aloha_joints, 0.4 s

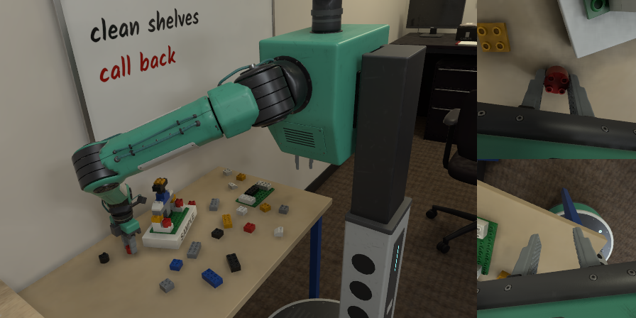R joints 61 73 -114 129 -134 58 -56, 296 -338 109, -1 1 -100, -80 -60 0, 44. L joints 66 43 -109 75 80 -51 -56, 587 350 19, 0 0 -100, -100 7 0, 30. Torso joints 773. Base. Camera -375 888 817, 58 -69 -43, -79 -62 -6
[1.149, 0.757, -1.907, 1.302, 1.394, -0.889, -0.982, 0.28, 1.064, 1.282, -1.996, 2.257, -2.346, 1.016, -0.978, 0.40, 0.773, 0.000, 0.000, 0.000]

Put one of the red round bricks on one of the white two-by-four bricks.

[1.248, 0.853, -1.879, 1.488, 1.369, -1.004, -0.769, 0.00, 1.064, 1.282, -1.996, 2.257, -2.346, 1.016, -0.978, 0.40, 0.773, 0.000, 0.000, 0.000]
